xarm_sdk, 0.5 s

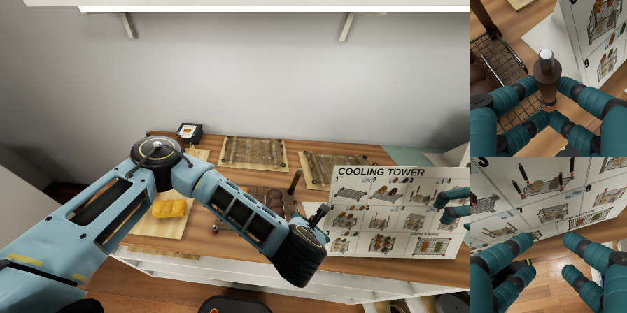R 352 -482 1081, 17 -4 -99, -21 -98 0, 27, tips 19 -22 131, 19 21 131, -19 21 131, -19 -21 131. L 331 -177 968, 50 -41 -76, -64 -77 -1, 14, tips 19 14 130, 19 -16 131, -19 -5 127, -19 6 127. Base. Head 6 44. Camera 134 6 1430, 72 8 -69, 10 -99 0
right.set_servo_cartesian([351.5, -481.7, 1081.3, 179.9, -9.9, -12.1])
right.set_gripper_position(202)
right.move_thumb(18.6, -21.8, 131.3)
right.move_index(18.6, 21.0, 131.3)
right.move_middle(-18.6, 21.0, 131.3)
right.move_ring(-18.6, -21.1, 131.3)
left.set_servo_cartesian([330.6, -176.8, 968.1, -179.1, -40.4, -40.3])
left.set_gripper_position(104)
left.move_thumb(18.7, 14.1, 130.1)
left.move_index(18.6, -15.8, 130.8)
left.move_middle(-18.6, -5.1, 127.3)
left.move_ring(-18.6, 6.0, 127.2)
base.move(0.0, 0.0, 0.0)
head.move(6.0, 43.9)

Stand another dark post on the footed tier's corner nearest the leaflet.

right.set_servo_cartesian([351.5, -481.8, 1081.3, 179.8, -9.9, -12.1])
right.set_gripper_position(201)
right.move_thumb(18.6, -21.8, 131.7)
right.move_index(18.6, 21.4, 131.3)
right.move_middle(-18.6, 21.4, 131.3)
right.move_ring(-18.6, -21.4, 131.3)
left.set_servo_cartesian([327.7, -178.6, 960.6, -178.7, -40.6, -40.6])
left.set_gripper_position(3)
left.move_thumb(18.7, 0.8, 124.8)
left.move_index(18.6, 6.2, 120.3)
left.move_middle(-18.6, 6.4, 120.5)
left.move_ring(-18.6, -5.4, 121.3)
base.move(-0.2, 0.0, 0.0)
head.move(5.9, 43.9)
